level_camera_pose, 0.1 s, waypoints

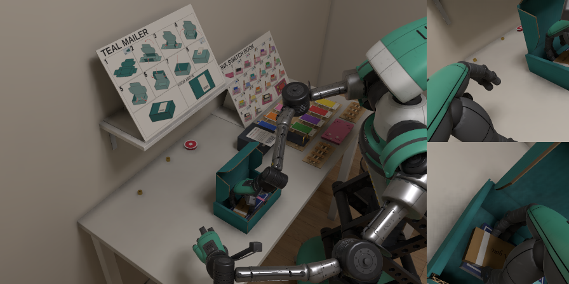R 87 1080 927, 1 100 0, -79 1 61, 43, tips 16 18 124, 24 74 125, 6 76 125, -10 42 56, -22 42 51. L 0 990 694, 14 90 41, 51 29 -81, 85, tips 15 3 124, 24 -97 125, 7 -97 125, -10 -40 66, -22 -39 59. Base. Camera 1112, -1 64 76, 100 1 0
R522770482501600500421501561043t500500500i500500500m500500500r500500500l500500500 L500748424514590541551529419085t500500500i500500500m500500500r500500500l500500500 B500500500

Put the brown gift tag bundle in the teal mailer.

R522770482502600499421502561028t500506499i500497500m500497500l501500500 L500748424513590541551529419086
